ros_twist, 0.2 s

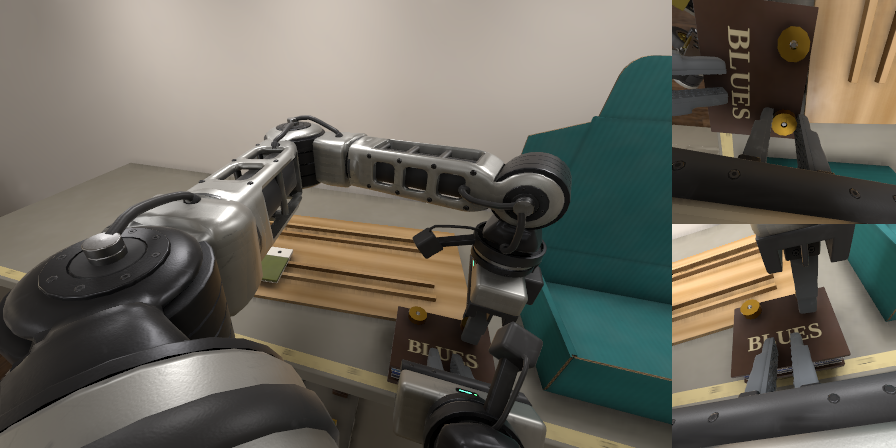R 303 159 57, 63 53 -56, 64 -77 -1, 16. L 379 175 58, 0 0 -100, 84 54 0, 25. Base. Head 57 34. Camera 88 74 391, 45 69 -56, 84 -55 0

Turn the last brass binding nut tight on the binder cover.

right_twist: {linear: {x: 0.000, y: 0.000, z: 0.000}, angular: {x: 0.00, y: 0.00, z: 0.00}}
right_gripper: {position: 0.016}
left_twist: {linear: {x: 0.000, y: -0.002, z: -0.001}, angular: {x: 0.00, y: 0.00, z: -0.02}}
left_gripper: {position: 0.036}
cmd_vel: {linear: {x: 0.000, y: 0.000}, angular: {z: 0.00}}
head: {pan: 0.00, tilt: 0.00}
